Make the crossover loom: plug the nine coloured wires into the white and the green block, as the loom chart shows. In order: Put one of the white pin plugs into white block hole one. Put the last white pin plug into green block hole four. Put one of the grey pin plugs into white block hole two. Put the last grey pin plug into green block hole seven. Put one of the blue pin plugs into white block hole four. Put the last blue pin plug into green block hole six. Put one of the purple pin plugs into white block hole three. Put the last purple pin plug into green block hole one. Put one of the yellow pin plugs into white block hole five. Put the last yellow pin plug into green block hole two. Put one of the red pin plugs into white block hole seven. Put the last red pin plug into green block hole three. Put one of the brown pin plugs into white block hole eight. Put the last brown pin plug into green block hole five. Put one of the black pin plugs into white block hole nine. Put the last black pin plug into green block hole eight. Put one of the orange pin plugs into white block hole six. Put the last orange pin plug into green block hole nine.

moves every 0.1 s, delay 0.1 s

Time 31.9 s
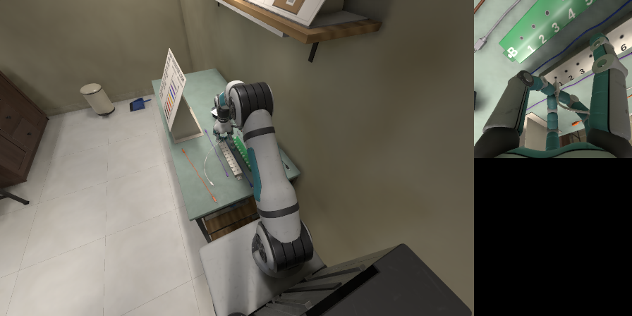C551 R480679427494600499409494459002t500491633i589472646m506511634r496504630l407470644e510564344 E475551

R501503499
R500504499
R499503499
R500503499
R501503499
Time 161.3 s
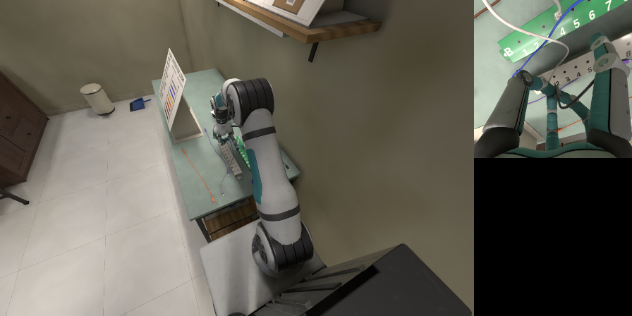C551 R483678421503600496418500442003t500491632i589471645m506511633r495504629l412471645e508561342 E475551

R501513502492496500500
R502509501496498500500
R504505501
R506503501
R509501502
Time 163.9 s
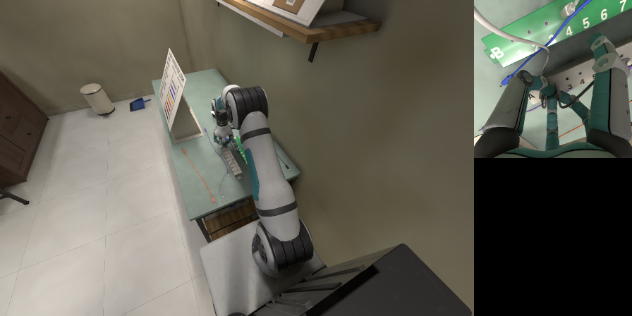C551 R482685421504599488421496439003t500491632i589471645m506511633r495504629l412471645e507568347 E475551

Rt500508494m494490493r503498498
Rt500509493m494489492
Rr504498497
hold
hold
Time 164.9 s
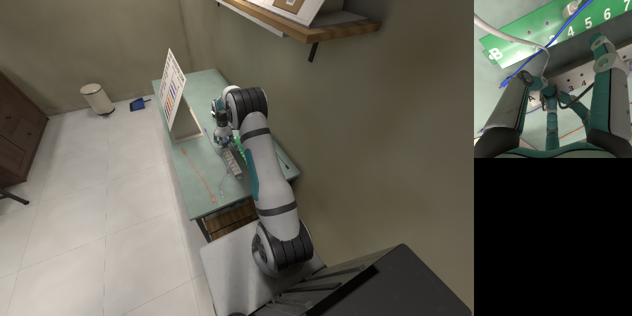C551 R482686422504599488421496439002t500491632i589471645m506512634r495504629l411471645e507569347 E475551

hold
R502503498
R502505498
hold
hold
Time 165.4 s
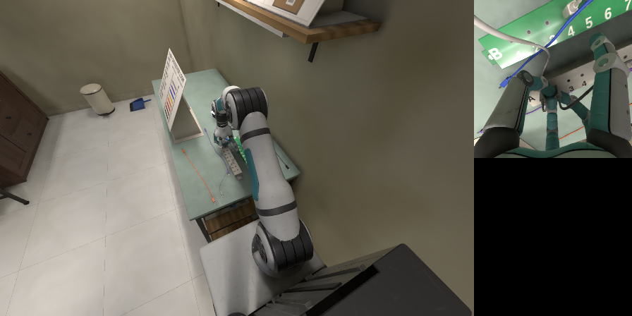C551 R483686421504599488421496439002t500491631i589471645m505512634r495504629l411471645e507569347 E475551

hold
hold
Rt500507495i502500499m496489493r503499499l499500499
Rt500501498i510497495m499494496r500503501l490497495
Rt500494500i520494488m503499498r496508503l484495490
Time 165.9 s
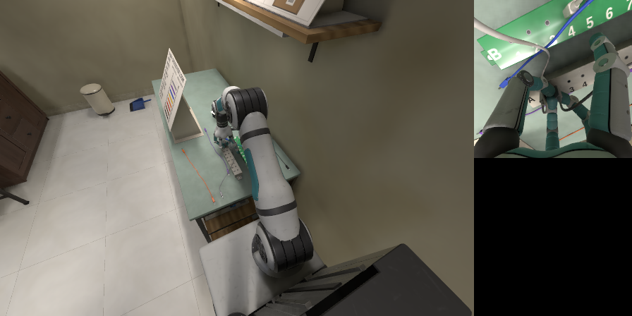C551 R483686421504599488421496439002t500491631i590471645m505512634r495504629l410471644e507569347 E475551

Rt500492502m505502499r495510504l479493486
Rt500492502i512496491
Rt500496501i506498494m503502500
Ri504498496m501501500
Ri503499497
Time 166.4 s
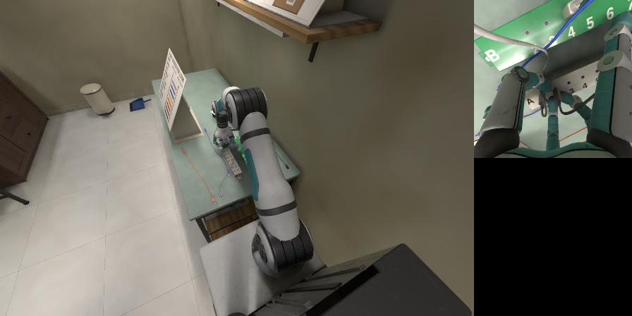C551 R483687421504599488421496439018t500483633i610464632m510514633r491513633l388464630e507569347 E475551

R501496499501500500500
R501491498503500501500i504499496
R502486497505500502500
R503485495506500502500
R502485496506500502500
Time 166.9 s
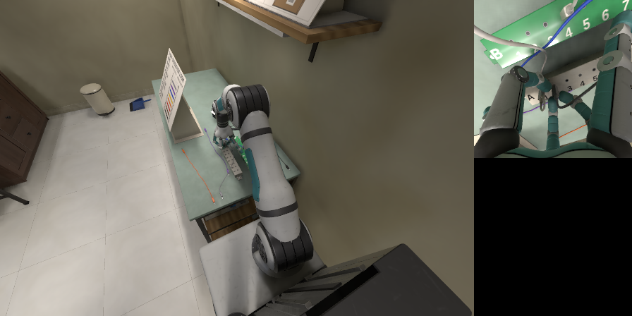C551 R483683420502600494421498439018t500483632i611464631m510514633r490514633l388463629e509563343 E475551

R502487497505500502500
R502491497503500501500
R501495498
hold
hold
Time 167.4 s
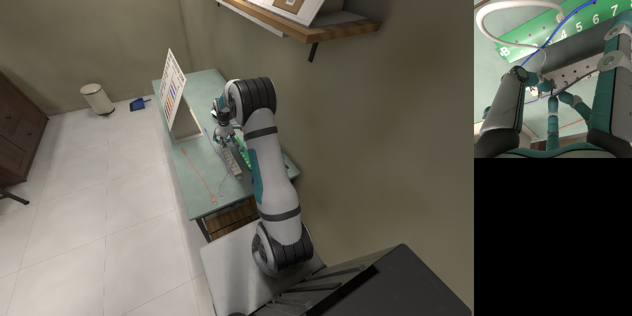C551 R484678419500600500421500439018t500483632i611464631m510514633r490514633l388463629e510559339 E475551

Rt500503500i502499498m498498500r502497500
Rt500505500m497496500r503496500
Rt500505500r503496500
Rt500505500m497496500r503495500
Rt500505500m497496500r503495500
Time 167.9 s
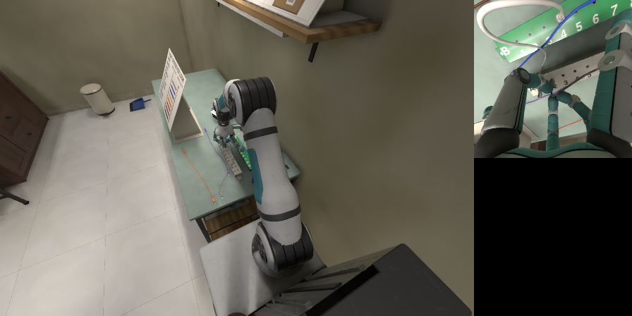C551 R484678419500600500421500439009t500488633i611464631m508511633r493510633l388463629e510559339 E475551

Rt500505500m497496500r504495500
Rt500505500m496495500r505494501
Rt500505500m495495501r505494500
Rt500501499m494494500r502498498
Rm493494498
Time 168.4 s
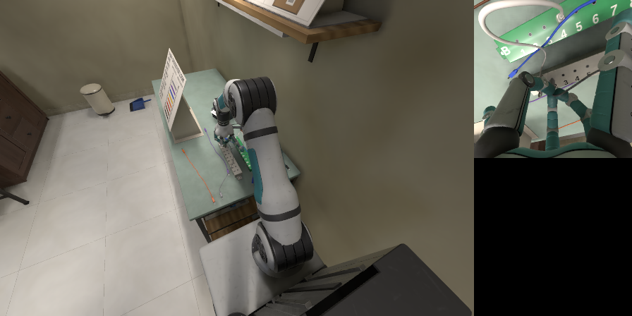C551 R483678420500600500421500439001t500491635i611464631m506506636r494506637l388463629e510558339 E475551

Rt500504497m496498497r504496497
Rt500505497i499500501m496499496r505496497l503501503
Ri498501502l505502504
Rt500505497i497501503m496498496l505502504
Rl504501503
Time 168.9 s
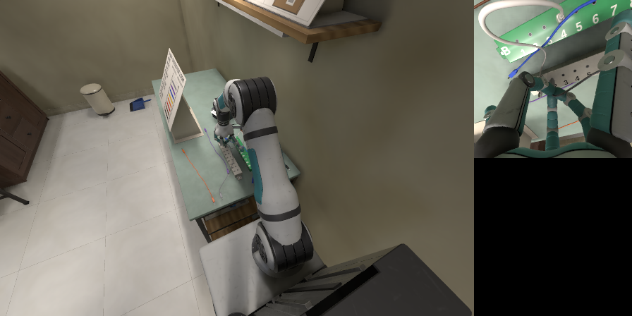C551 R483678420500600500421500439000t500492634i610464632m505504636r494506636l391465633e510559339 E475551

Ri498501502l505502504
hold
R501502499t500508494m494495494r507492494
R501504499t500514487i498500501m490490488r511487488l503501502
R501507499t500520481i497501502m487485482r514482482l505501503
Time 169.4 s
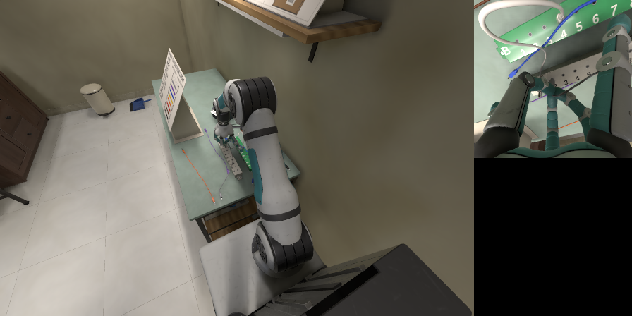C551 R483678420500600500421500439000t500492634i607465634m505503635r494506635l397467637e510559340 E475551

R501509499t500520481i496501503m487486482r515482482l507502504
R501510499i494502504l507502504
R501512499i494502504r514483483l507502504
R501511498i494502504l506502503
R502509498i493502504l505502503
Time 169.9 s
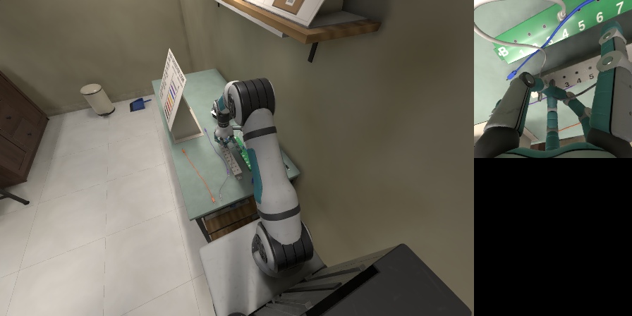C551 R483681420500600500421500439000t500493632i600467639m505502633r495504634l406470643e509560341 E475551

Ri493502504
Ri495502503l502501501
Ri496502502
hold
Ri497501501
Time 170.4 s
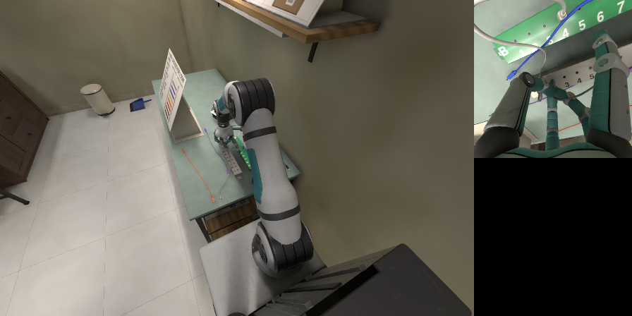C551 R483681420500600500421500439000t500493632i591470644m505502633r495504634l411471645e509560341 E475551

R502508499t500518484i499500500m488488486r513485485l499499500
R502505499t500506497i507497496m496500499r504497498l492497496
R502502498t500481510i513496492m512521511r488518510l487496492
R502500498t500468513i520494487m520532513r481528512l483494488
R501499498t500462513m521534513r478532511l487496491
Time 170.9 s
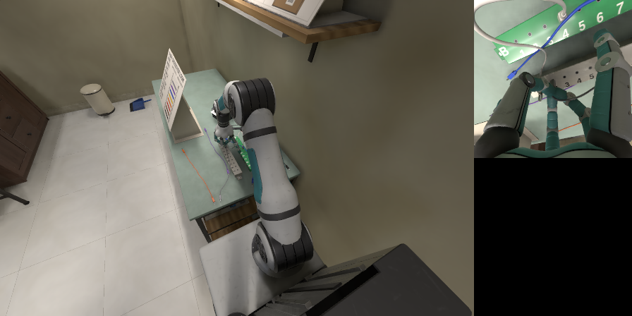C551 R483680420500600500421500439014t500485638i599468640m510510638r490512639l401468640e509560340 E475551

R501495499t500478505i510496492m513520505r487519505l491497493
R501494499t500492501m505508501l494498495
R501495499i502499498r499502500
R501496499l497499498
R501496499t500499500
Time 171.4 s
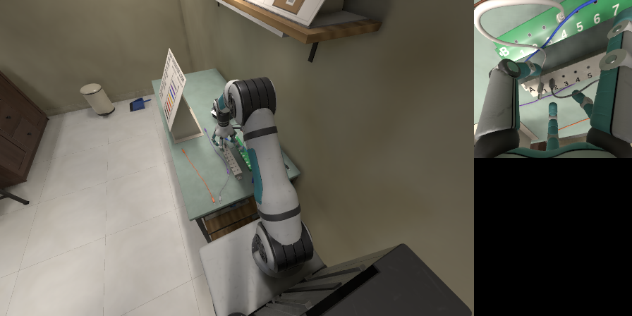C551 R484679419500600500421500439073t500456646i612463630m527536646r474537647l388464630e510559339 E475551

R501496500
R500496500
R500496500
R501495499
R501495500501500501500
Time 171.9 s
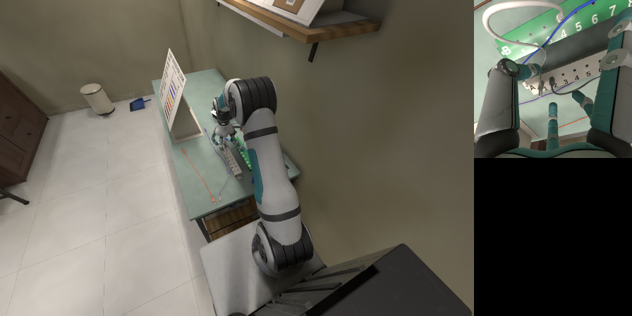C551 R483677420500600500421500439073t500455646i612463630m527536646r474537647l387463629e510558339 E475551

R500495501503500502500
R498493503505500503500
R496490505507500506500
R495489507509500508500
R495489507510500508500
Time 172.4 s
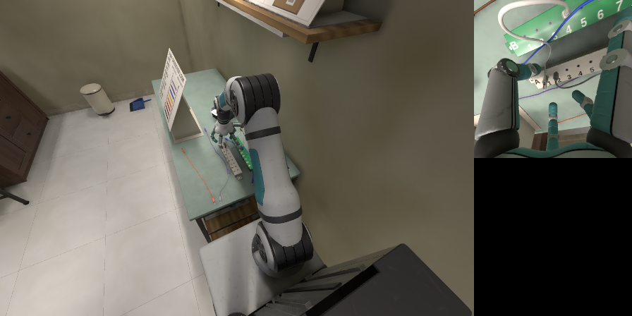C551 R482673422493599509421500439074t500455646i612463629m527536646r474537647l387463629e512554335 E475551

R494489508511500508500
R494489508511500509500
R495488507511500508500
R496486507510500507500
R496484505508500506500
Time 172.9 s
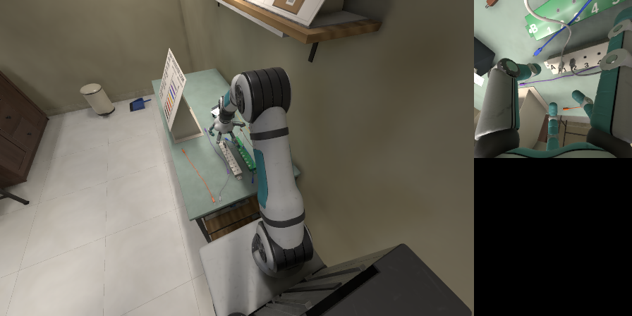C551 R478667427478593529421500439074t500455646i612463629m527536646r474537647l387463629e515548329 E475551

R498479503504500504500
R500474501
R501471499
R501472499
R501476500
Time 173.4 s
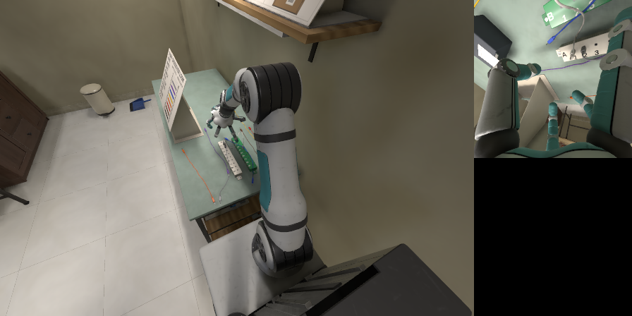C551 R477654428474591533421500439074t500455646i612463629m527536646r474537647l387463629e517544323 E475551

R501482500
R501491499
hold
hold
R500500492500508500500t500504497m499498499r501498498
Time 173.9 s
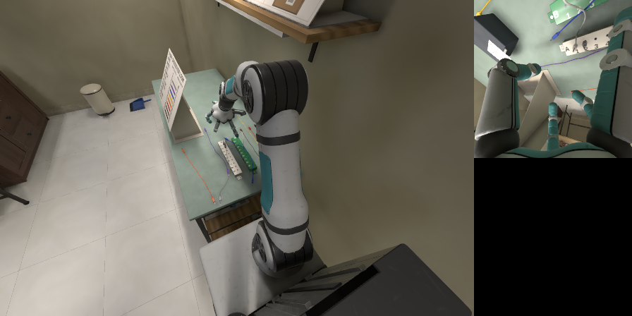C551 R477648429474591533421500439074t500455646i612463629m527536646r474537647l387463629e517543322 E475551

R500502484499518499500t500507493m497496495r503495494
R500502480498522498500t500509489m495493491r505493490
R501503480498524498500t500510490m494492489r506492489
R501504479498525499500t500510494m494492491r506492492
R500504478497526499500t500508497m494492495r506492496
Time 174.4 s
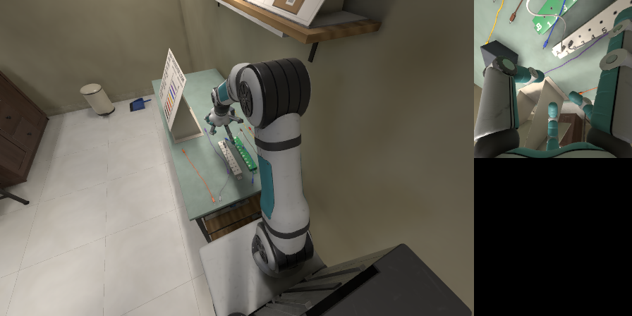C551 R477650420489592538404501471050t500468634i612463629m520527636r480527635l387463629e515539314 E475551

R501504478496528499500m494492498r506491498
R501504478497529500500t500502500m497495500r503495500
R501504475497532500500t500502500m497496500r503496500
R501505470495536501500t500505500m498497500
R501506468495540502500t500504499m499499499r501499499
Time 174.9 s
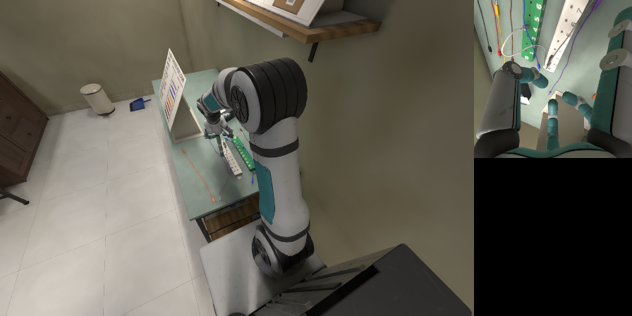C551 R478653407510594532404501527031t500475633i612463629m514519633r487518633l387463629e512538311 E475551

R501507467495542502500t500506497i498501502m497496497r503496497l503501502
R502507466495543502500t500501500i500500499m499499500r500499500l500500499
R502507465496544503500t500501499i499500500m498498499r502498499l501500501
R503507465497544504500t500499501i502500498m501501501r499501501l498499498
R503507466497543505500t500499501
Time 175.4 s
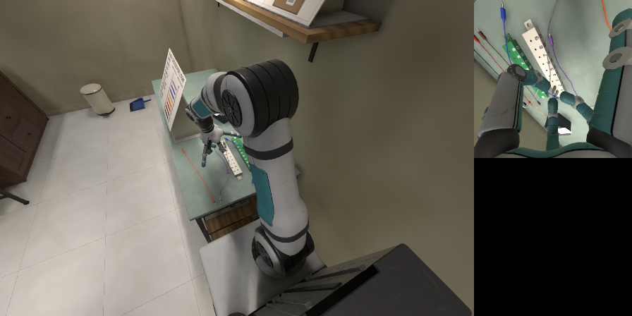C551 R478657387523597510454502589023t500480631i611464630m511516632r489516632l388463630e509538310 E475551

R503507466497543506500
R503506466498543506500
R503506465499543505500
R503506465500543505500
R504507465501543505500
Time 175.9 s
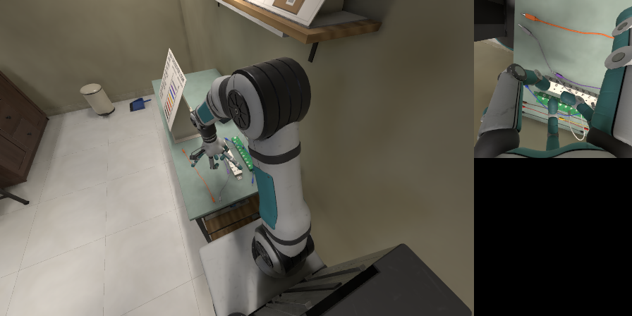C551 R479661368513599491535504594025t500479632i613464629m513517632r488517632l387463629e514535304 E475551

R504507465502543505500
R503507465503543505500
R503506464504543504500
R503507464504542503500
R503510466504541503500
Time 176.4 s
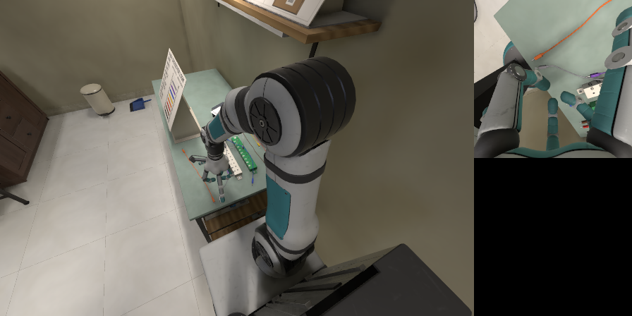C551 R480665348497600494593505537025t500479632i613464629m513517632r488517632l387463629e522531290 E475551

R503517471503535502500
R502528480502524501500
R501532489501513501500
R501526496
R501516499500501500500
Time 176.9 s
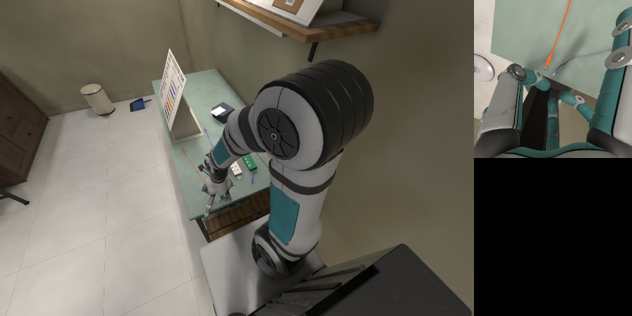C551 R480679337493600501599507490025t500479632i613464629m513517632r488517632l387463629e518532293 E475551

R501507500
hold
hold
R502506506500494499500
R502514512500488497500
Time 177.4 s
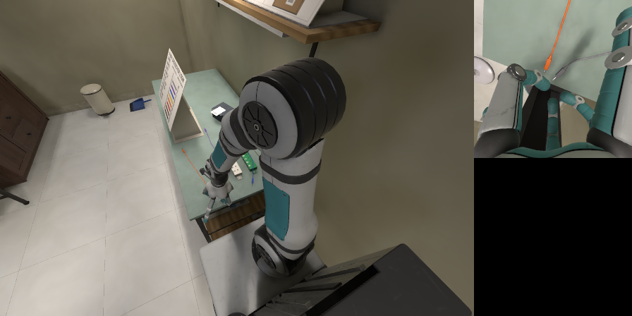C551 R480682337494600501599506491025t500479632i613464629m513517632r488517632l387463629e515533297 E475551

R502517515500486496500
R502516514500487496500
R502514509500492498500
R502512503501497499500
R504509501501499500500
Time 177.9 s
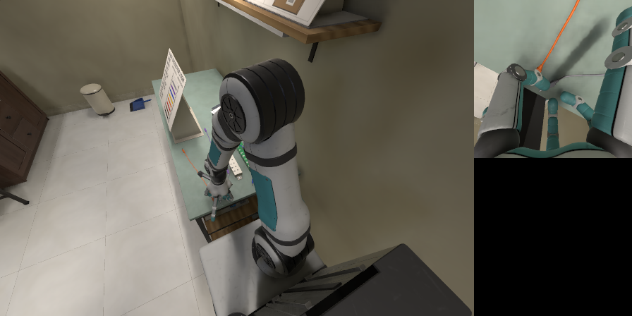C551 R481691344499600500599501512025t500479632i613464629m513517632r488517632l387463629e508538307 E475551

R506507501
R509504502500500500500
R511501503
R513500503
R512498503
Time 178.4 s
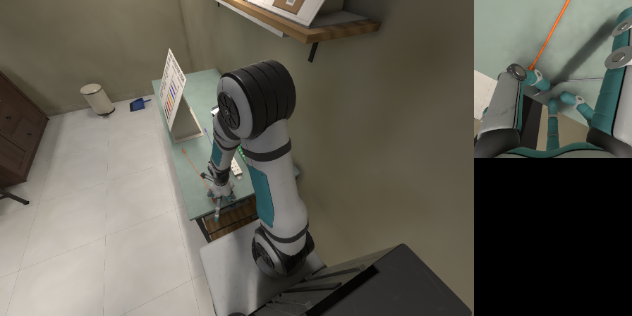C551 R485694345500600500599500513025t500479632i613464629m513517632r488517632l387463629e509539310 E475551

R508491502
R504483500
R501478493500498500500
R499477487500497500500
R498480486500497500500
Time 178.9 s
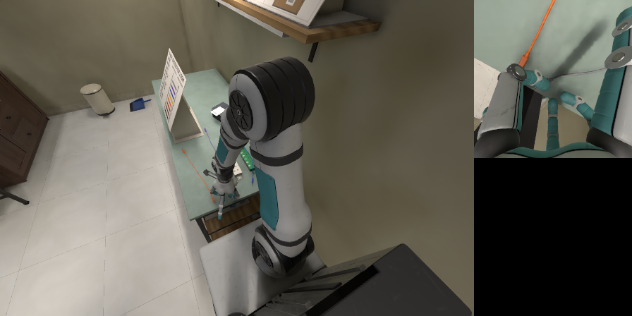C551 R487686344500600500599500514026t500479632i613464629m513517632r488517632l387463629e515534301 E475551

R499486488500497500500
R500493493
hold
R501499500499500500500
hold
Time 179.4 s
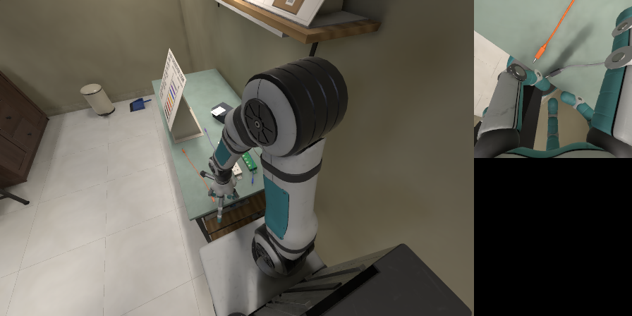C551 R486681340500600501598500518026t500479632i613464629m513517632r488517632l387463629e517532296 E475551

hold
R499510504500507500500t500501500m499499500r501499500
R497521508500513500500i499500501l501501501
R497525508500511500500t500502499i495501504m498498499r501498499l503501503
R499524505500508500500t500501500i500500501m499500500r501500500l500500501
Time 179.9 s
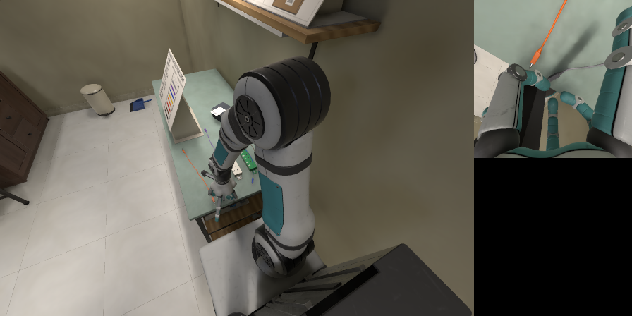C551 R485688342500600500600500506024t500480632i613464629m512516632r488516632l388463629e512536304 E475551

R500519502t500502499i498500502m499499499r501499499l501500502
R501512500t500500501i502499498m500500501r500500501l499500499
R501505500
Rl498499498
Rt500501501m500499501r501499501l497499497
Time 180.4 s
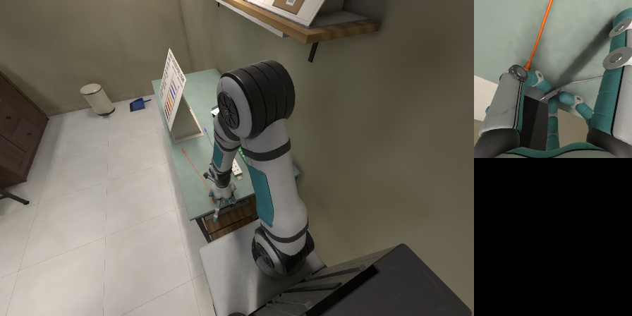C551 R485695343500600500600500501021t500481632i612463630m511515632r489515632l391465632e508539310 E475551

Rt500504500m498496500r503497500
Rt500505500r503496500
Rt500505500m497496500r503496500
Rt500504500m497496500r503496500
Rt500504500r503496500
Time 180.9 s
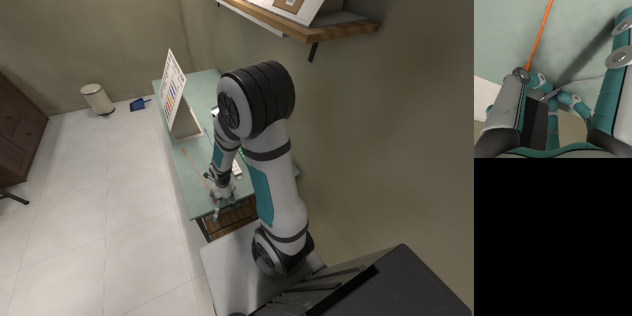C551 R485695343500600500600500501011t500487632i613463629m508511632r492511632l390464632e508539310 E475551

Rt500499500r500500501
Rt500501499i499501502m499499499r501499499l498499498
R501501499t500502498i496501504m499499498r501499498l501500501
Rt500503498i494502505r501498498l503501502
Ri494502505l503501503
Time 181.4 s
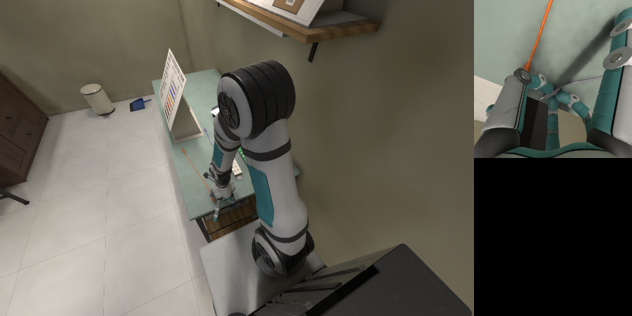C551 R485695343500600500600500501008t500487632i611464631m507510632r493510632l391464633e508539310 E475551

Ri494502505r501498499l503501502
Ri494502505m499498499l505502504
R501498499
R502486499t500503499i494502505l505502504
R502472499i494502505m498498499l504501503
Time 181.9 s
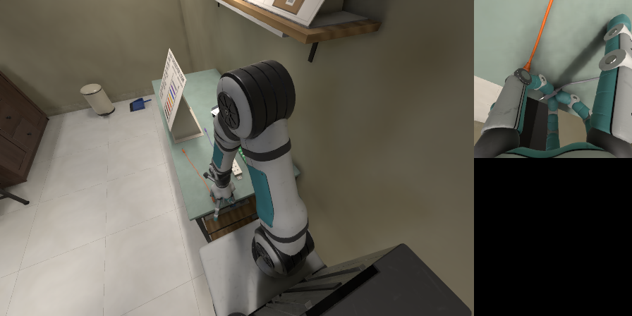C551 R485694343500600500600500501008t500488632i605466636m507510632r493510632l397467638e509537307 E475551

R501460500500499500500i496501503l503501502
R501455503501494500500i499500501
R501460510502480500500r502497498
R501471517502467501500l501501501
R501485521503461501500
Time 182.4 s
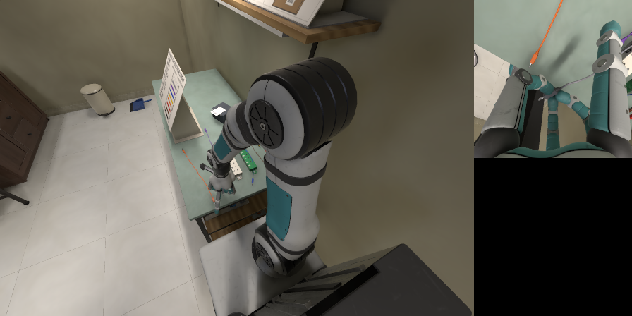C551 R485673346499600503597500522008t500488632i601467639m507510633r493510632l401468640e521531292 E475551

R502495522503460501500
R502500520503461501500m499497498l500499499
R501500520503462502500
R501499519502463503500l500500499
R502499519502464503500l503501502
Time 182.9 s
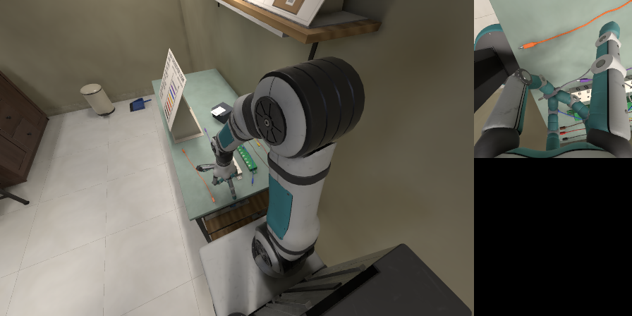C551 R485671357493600505556500583008t500488632i601467639m507510632r493510632l402468641e521532296 E475551

R502500519502465503500l505502503
R502500519501464503500
R502499519501463503500
R501501520500462503500
R501505521499459503500
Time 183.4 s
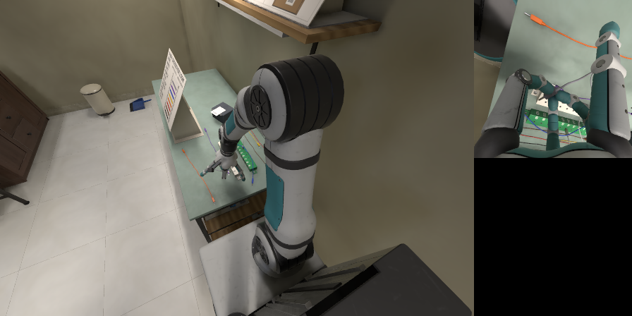C551 R485671368485599499490500599008t500488632i601467639m507510632r493510632l407470643e519535306 E475551

R501513520499464503500
R501526513500475502500
R501533506500486502500
R501528502
R501517500501499500500
